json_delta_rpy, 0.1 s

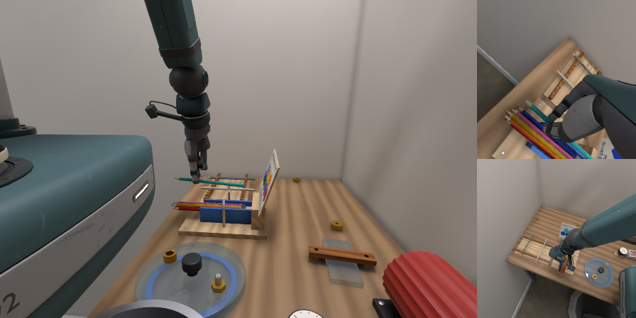R 126 459 988, 2 -32 -95, 6 95 -31, 0, tips 15 36 125, 16 54 126, 6 43 71. Base. Camera 256 -100 1184, -4 97 -25, 100 5 0

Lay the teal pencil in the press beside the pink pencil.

{"arm": {"position": {"x": -0.5, "y": -0.8, "z": -1.0}}}
